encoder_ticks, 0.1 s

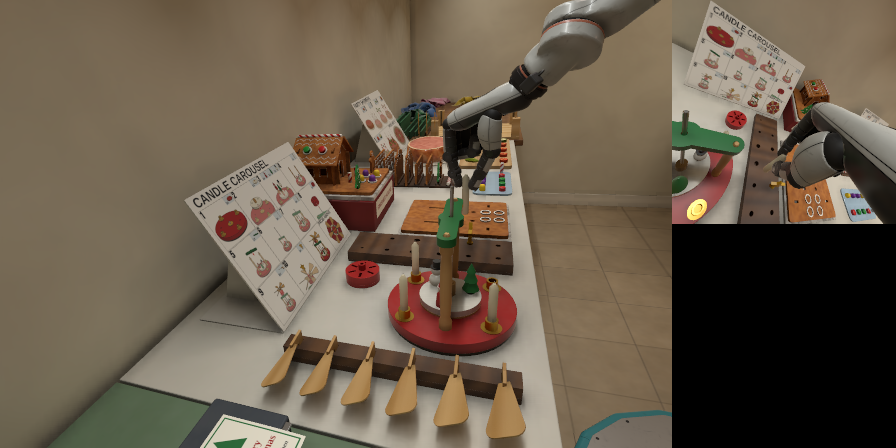R joints 29 -2 129 -40 17 41, 521 -268 213, 6 -5 -100, 74 -66 8, 0, tips 21 51 177, 22 81 179, 9 64 90, -15 60 80, -31 59 72. Torso joints 536. Base. Camera 767 499 485, 3 -91 -41, -100 1 -10
2374,2029,3516,1589,2243,2511,0,21,51,177,22,81,179,9,64,90,-15,60,80,-31,59,72,536,0,0,2048

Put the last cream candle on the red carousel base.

2319,2013,3527,1431,2327,2715,0,22,60,175,24,74,176,9,64,89,-14,60,80,-30,59,73,536,0,0,2048
